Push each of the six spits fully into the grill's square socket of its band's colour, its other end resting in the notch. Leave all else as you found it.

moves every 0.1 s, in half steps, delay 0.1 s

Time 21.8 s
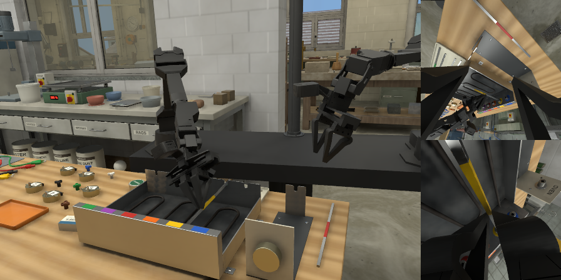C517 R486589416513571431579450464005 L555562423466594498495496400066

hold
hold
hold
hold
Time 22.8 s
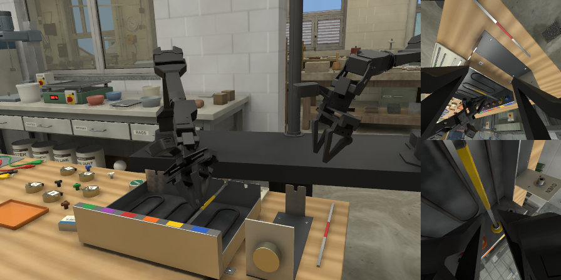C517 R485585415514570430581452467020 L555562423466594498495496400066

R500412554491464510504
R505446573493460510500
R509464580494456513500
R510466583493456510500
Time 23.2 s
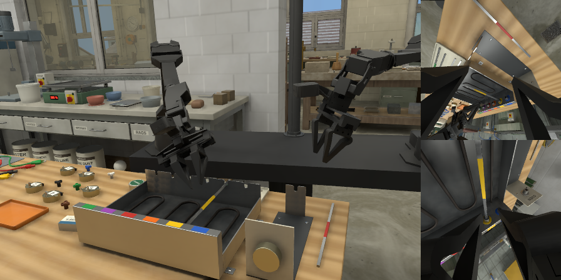C517 R485577424523571433590459488024 L555562423466594498495496400066

R508466582493458510500
R508466582493458510500
R510468583492458512504
R512468583491456514500
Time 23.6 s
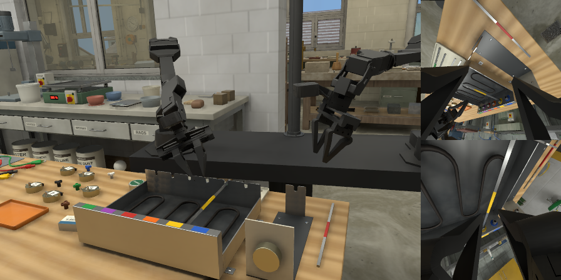C517 R487577437534573440594467513024 L555562423466594498494496400066

R514468584491456514500
R517470585491454514500
R519472586491452514500
R519476586491452514500
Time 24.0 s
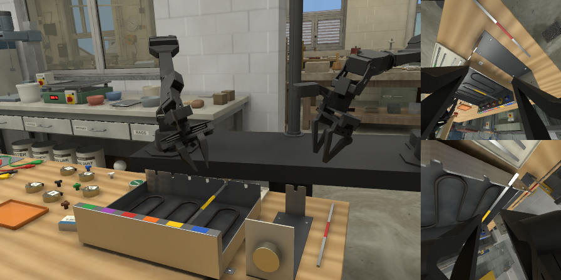C517 R490577451541575449589476538028 L555562423466594498494496400066

R517480587493452515503
R518480589493450517500
R520482592493450517500
R520484592493448517500
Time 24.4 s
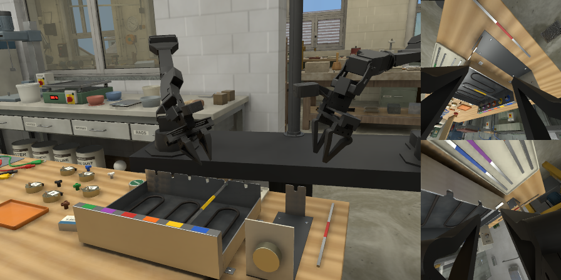C517 R491577463546578458580483558031 L555562423466594498494496400066

R518492589493448517500
R516512584495448517500
R514540576497450518503
R514576557495454515500
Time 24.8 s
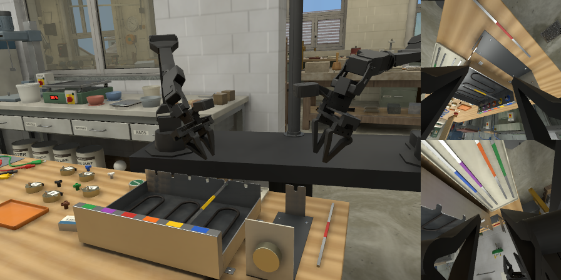C517 R494579479548583472559493580031 L555562423466594498494496400066

R513602533496460511500
R519598506496472507500
R526572485495484503500
R530540478
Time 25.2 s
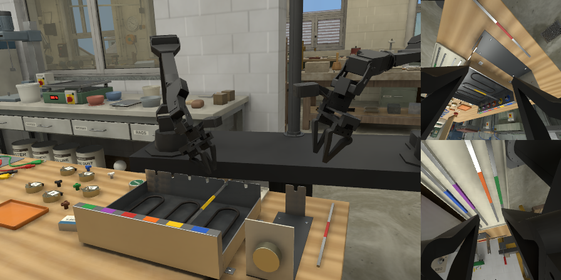C517 R496593484547586481540498591034 L555562423466594498494496400066

R528518477
R521502479
R515494484494500498500
hold
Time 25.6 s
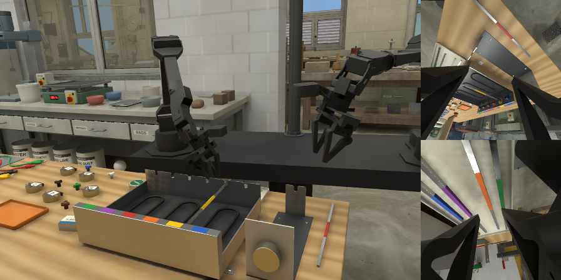C517 R499599483547586482539498592034 L555562423466594498494496400066

hold
R512492487494500498480
R517498486
R522506484
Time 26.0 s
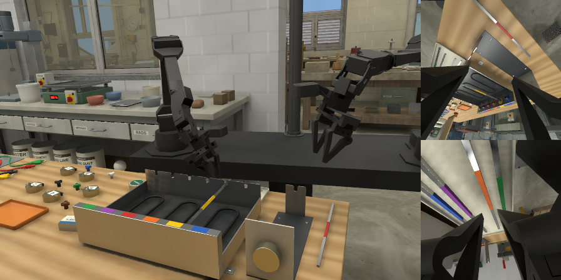C517 R499599482547586481539498592015 L555562423466594498494496400066

R527512481496498499500
R527510479
R527508481
R524504482
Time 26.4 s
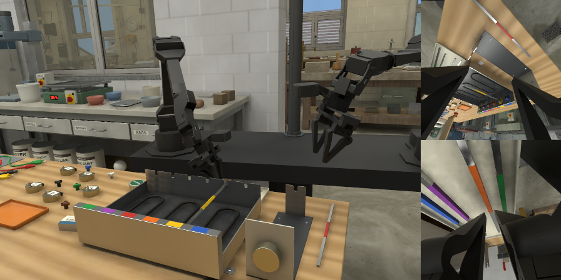C517 R502602481547586482539498592014 L555562423466594498494496400066

R522502484
hold
hold
hold
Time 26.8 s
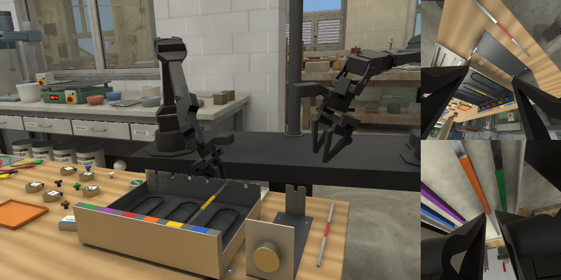C517 R504604481547586482539498592014 L555562423466594498494496400066

hold
R510488488495498496486
hold
hold
R507488490496500499500
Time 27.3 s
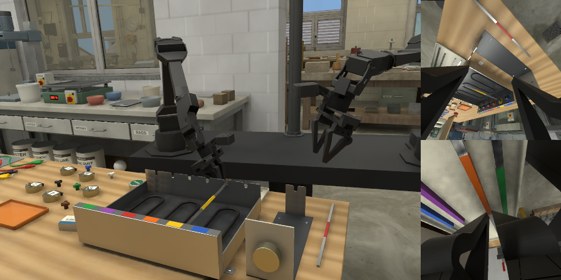C517 R504604480548586481539499592005 L555562423466594498494496400066

R507486490
R509472486494500498500
R507452483492500498500
R505416483492502498500
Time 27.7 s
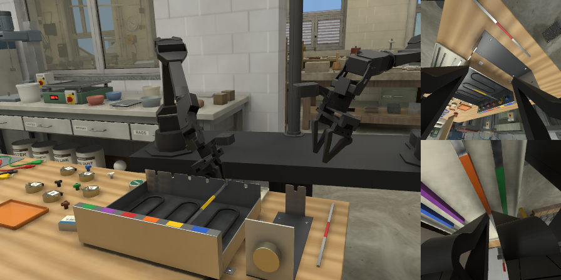C517 R504604481547586482539498592005 L555562423466594498494496400066

R503378482
R499350483489500501500
R495342484
R494358486491498503500
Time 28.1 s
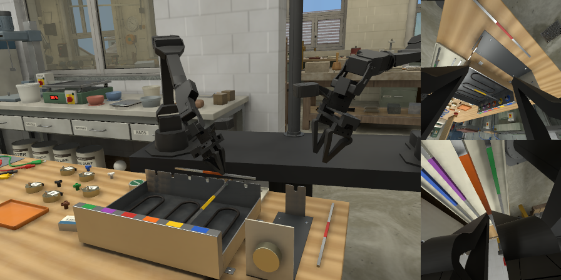C517 R504590480547586481541497591005 L555562423466594498494496400066

R494384486
R496420486
R498446487
hold
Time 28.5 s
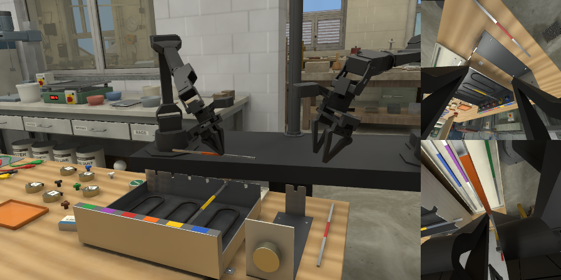C517 R503577481545587482540499592005 L555562423466594498494496400066

hold
R493474469492516498500
R485480453496530499500
R480480437496544499500
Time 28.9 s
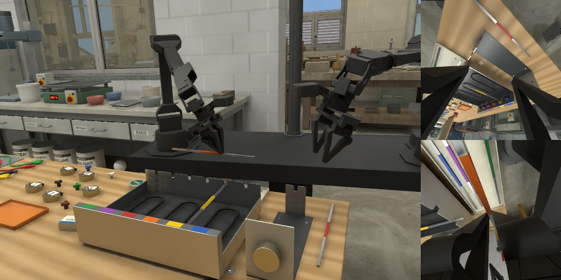C517 R502577480544588481542498591005 L555562423466594498494496400066

R477480432496550501500
R476478430494552500500
R476474428493552502500
R480476429494550500500
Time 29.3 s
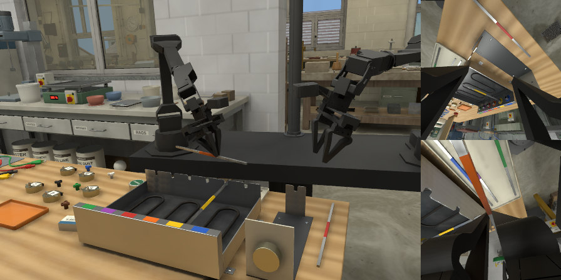C517 R498576472537588471566498575005 L555562423466594498494496400066

R483476432493548502500
R485476433493546502500
R485474435493546502500
R483474434493546502500
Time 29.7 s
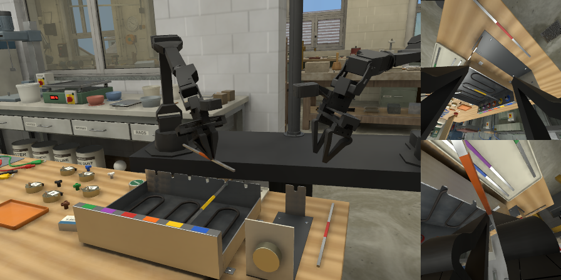C517 R494576463526589462585498553005 L555562423466594498494496400066

R478474435495548503500
R478476435495548503500
R476476436495548503500
R478476437493548502500
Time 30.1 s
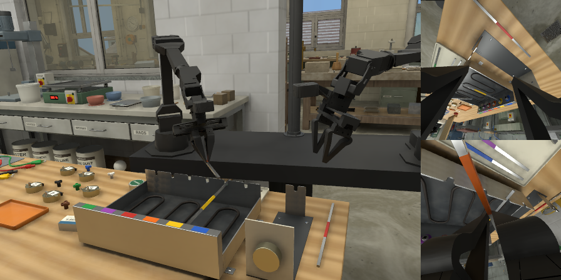C517 R490575454513590458596499527005 L555562424466594498494496400066

R480480437493548502500
R478484437495548503500
R478488437495548503500
R472490435495550503500
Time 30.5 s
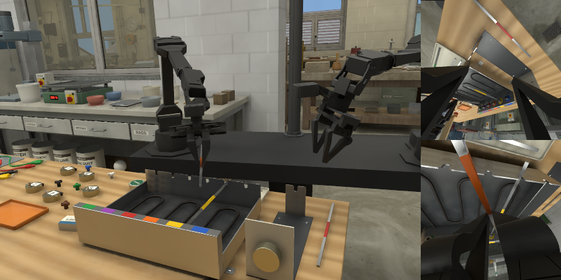C517 R485575446499590456600501499005 L555562424466594498494496400066

R468492434493550502500
R465498430493550502500
R462504427493550502500
R462514425494538500500
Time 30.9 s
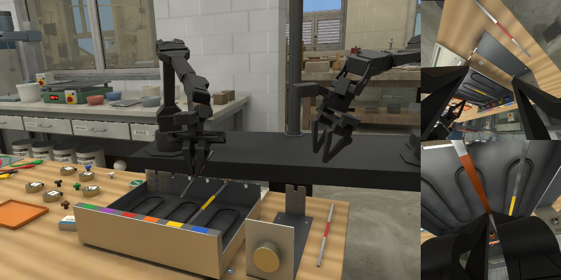C517 R481578438485590459596502471005 L555562424466594498494496400066

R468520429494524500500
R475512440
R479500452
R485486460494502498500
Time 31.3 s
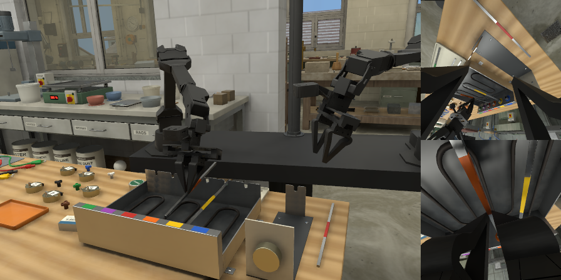C517 R476584430479590461591503459005 L555562424466594498494496400066

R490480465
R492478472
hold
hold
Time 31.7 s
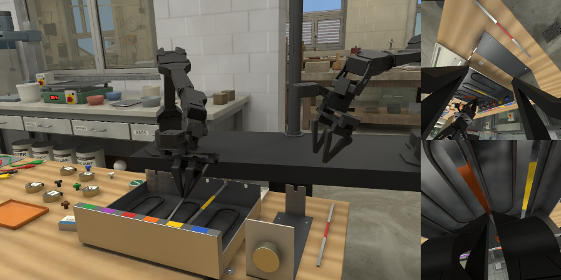C517 R475585426479590462591503458005 L555562424466594498494496400066

hold
R504468493482500503500
R509462499470498508500
R513462504463498511500
